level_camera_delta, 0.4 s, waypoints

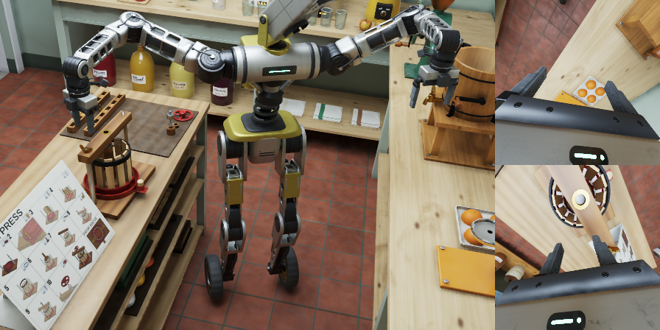R -475 984 1488, 0 100 0, 80 0 -60, 56. L 623 846 1505, 0 100 0, 97 0 23, 110. Base. Camera 1273, 3 60 80, 100 -5 0

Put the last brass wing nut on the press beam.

R500500500500500500500 L500500500 B500500474
